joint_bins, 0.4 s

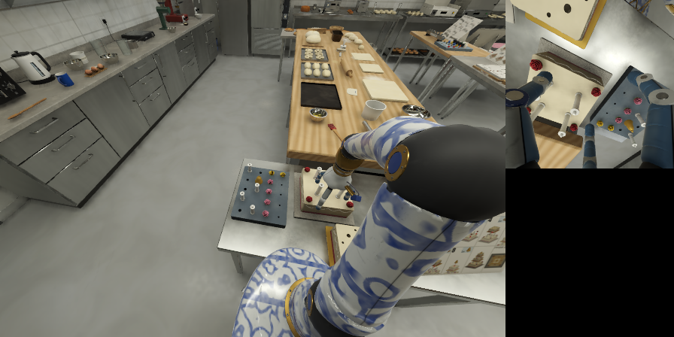R joints 2 12 -6 121 1 47 -98, 426 -55 221, 1 -2 -100, 2 100 -2, 122, tips 0 -69 147, 60 35 147, -60 35 147. Torso joints 579. Base. Camera 16 165 800, 64 12 -76, 18 -98 0

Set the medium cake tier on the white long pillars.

163 123 114 165 134 96 69 254 128 123 129 132 130 128 123 131 128 128 128 128 128
